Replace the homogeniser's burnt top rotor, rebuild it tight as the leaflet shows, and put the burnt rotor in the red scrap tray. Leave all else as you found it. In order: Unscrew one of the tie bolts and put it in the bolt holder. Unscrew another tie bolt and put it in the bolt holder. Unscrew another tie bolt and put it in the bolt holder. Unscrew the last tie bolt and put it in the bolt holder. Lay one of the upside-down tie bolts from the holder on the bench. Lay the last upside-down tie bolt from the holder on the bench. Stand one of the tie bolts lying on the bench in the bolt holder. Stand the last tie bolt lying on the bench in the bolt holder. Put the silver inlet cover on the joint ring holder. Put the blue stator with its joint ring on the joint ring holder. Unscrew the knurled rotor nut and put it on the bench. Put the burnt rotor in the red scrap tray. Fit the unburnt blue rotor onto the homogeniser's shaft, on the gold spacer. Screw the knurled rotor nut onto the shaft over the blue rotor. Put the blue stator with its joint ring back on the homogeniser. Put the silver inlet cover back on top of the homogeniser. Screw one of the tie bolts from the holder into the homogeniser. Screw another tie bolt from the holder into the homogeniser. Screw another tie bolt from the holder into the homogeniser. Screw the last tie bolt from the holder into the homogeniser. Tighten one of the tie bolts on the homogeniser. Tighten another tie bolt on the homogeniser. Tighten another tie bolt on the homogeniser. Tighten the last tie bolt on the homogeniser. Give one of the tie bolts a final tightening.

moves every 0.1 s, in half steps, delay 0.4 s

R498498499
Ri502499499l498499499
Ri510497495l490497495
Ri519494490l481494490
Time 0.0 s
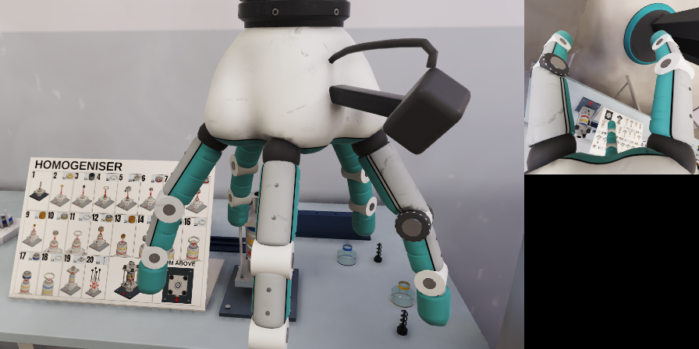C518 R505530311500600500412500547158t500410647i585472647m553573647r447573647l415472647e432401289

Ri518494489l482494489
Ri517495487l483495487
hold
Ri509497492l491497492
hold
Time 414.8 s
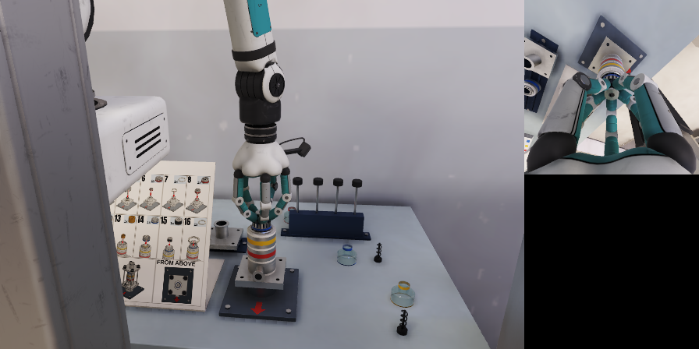C518 R499578431500600500456500410018t500483645i516494645m510514646r490513645l484495645e477419403

R500494500500498500500t500502499i497501499m499497499r502498499l503500499
R501496498500496500500t500499500i500499500m500500499r500501500l499500500
R499496497500492500500i501500500m500500499
R499498497500484500500m500500499r500500499
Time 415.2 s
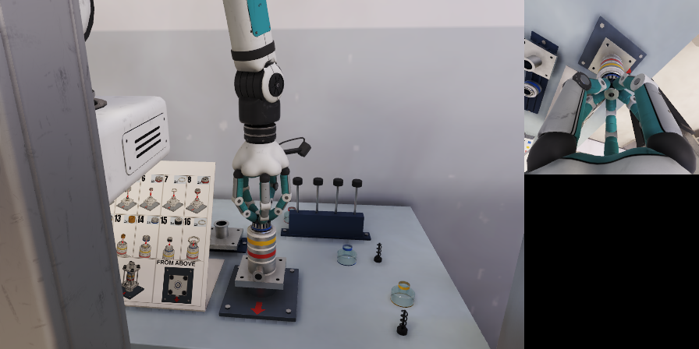C518 R499577431500600500455500411018t500483645i516495645m510514646r489513646l484494646e477419403

R499498497500474500500t500499499i501500499m501500499r500500499l500499499
R499500497500460500500t500497500i502499500m502502500r499502500l498499500
R499500497500434500500t500497500i502499500r499502500
R499498497500410500500t500499500
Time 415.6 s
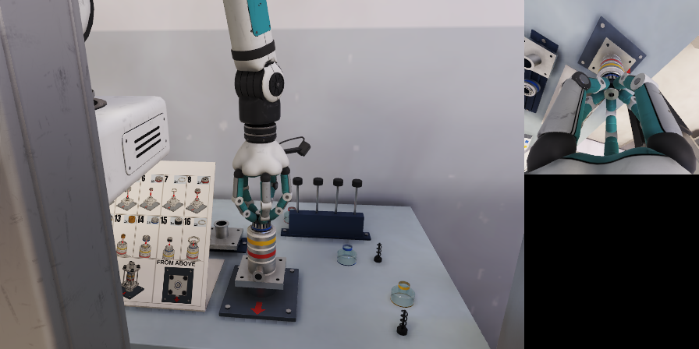C518 R499577431500600500458500409022t500481646i518494646m511515646r488515646l482494646e477419403

R499498497500398500500t500499500i502499500m501502500r499502500l498500500
R499498497499396502500t500499501i502499501
R499498497499396502500t500498501i502499501m501501501r499502501l498500501
R501498498500396500500m501501501
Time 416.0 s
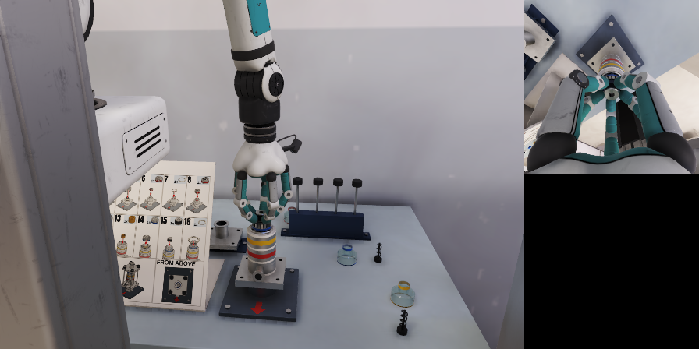C518 R499577431501600500497500400027t500478645i520494646m513517646r487516646l480493646e477419403

R499500497502396501500i501500500
R499500497502396501500i501500500r500501500l499500500
R499498497500396500500
R499498497500396500500
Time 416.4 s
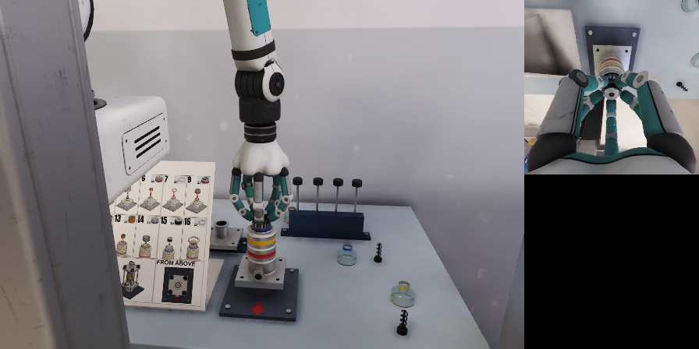C518 R499577431500600500567500426030t500477646i522493646m514519646r486518646l478493646e477419403

R499498497500396500500
R501498498500398500500
R501498498500396500500
R499498497500396500500
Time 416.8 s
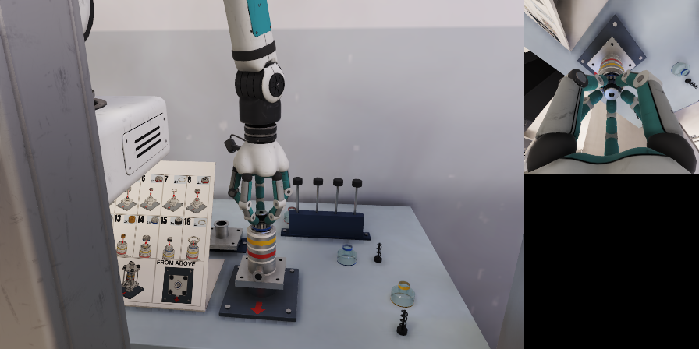C518 R499577431500600500600500494031t500476646i522493646m514519647r486519647l477493647e477419403

R499498497500396500500
R498498499500396500500
R500500500500396500500
R499500497500396500500
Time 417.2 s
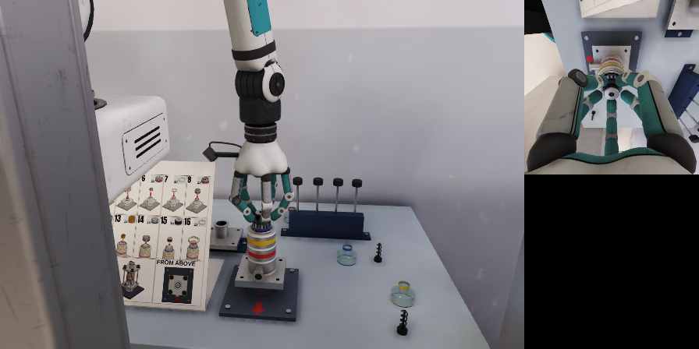C518 R499577431500600500576500565031t500476646i523493647m514519647r486519647l477493647e477419403

R499498497500396500500
R499498497500396500500
R501498498500396500500
R501498498500396500500
